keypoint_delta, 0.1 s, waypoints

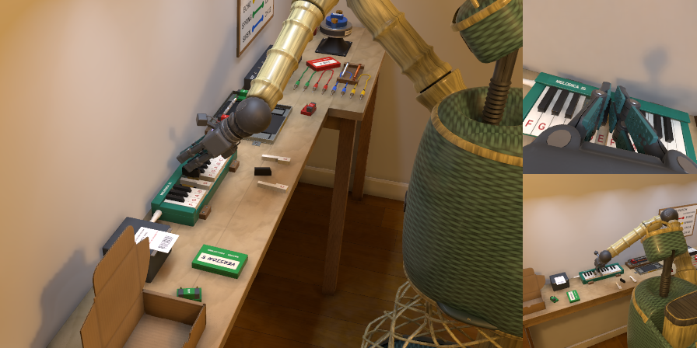R -160 876 1413, -70 68 21, 28 0 96, 10. Camera 973, 2 54 84, 100 -3 0

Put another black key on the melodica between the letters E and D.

R499509500501500504498501495
